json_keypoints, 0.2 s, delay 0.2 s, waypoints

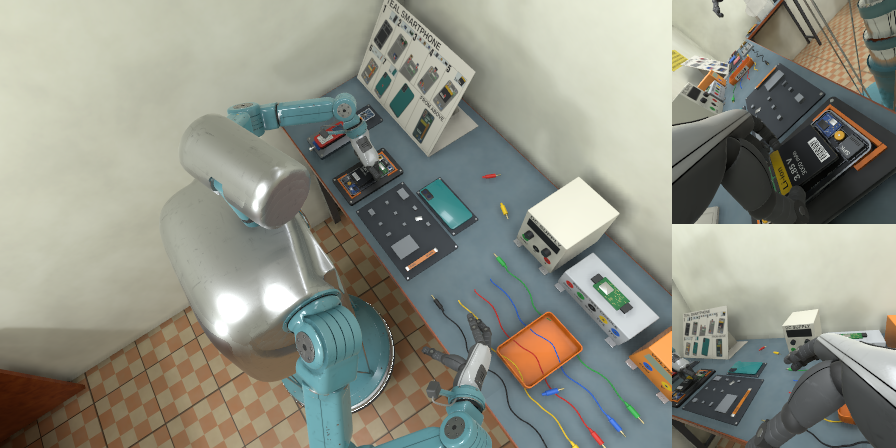R 268 -325 226, 0 82 -57, 100 0 0, 96, tips 15 -12 123, 21 106 124, 4 106 125. L 413 238 24, 2 0 -100, 0 100 0, 35, tips 16 -13 113, 15 -80 113, 7 -45 63. Base. Camera 98 -472 1224, 10 46 -88, 84 -52 -17
{"right": {"points": [268.0, -423.3, 294.9, 209.7, -325.1, 226.3, 325.7, -324.9, 226.0], "thumb": [15.0, -12.0, 123.1], "index": [21.2, 105.6, 124.2], "middle": [4.0, 106.3, 125.3]}, "left": {"points": [409.9, 238.2, 143.9, 412.8, 265.3, 23.9, 412.9, 210.7, 24.0], "thumb": [15.7, -13.0, 112.8], "index": [14.9, -80.2, 112.7], "middle": [6.7, -44.9, 62.9]}, "base": [0.0, 0.0, 0.000]}

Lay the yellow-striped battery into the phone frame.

{"right": {"points": [267.7, -423.9, 294.9, 209.3, -325.6, 226.3, 325.3, -325.5, 226.0]}, "left": {"points": [409.7, 238.7, 136.1, 413.6, 259.0, 16.2, 413.4, 218.8, 16.1], "thumb": [16.0, -25.5, 110.7], "index": [17.1, -68.3, 109.8], "middle": [6.7, -45.0, 62.8]}, "base": [0.5, 0.1, 0.000]}
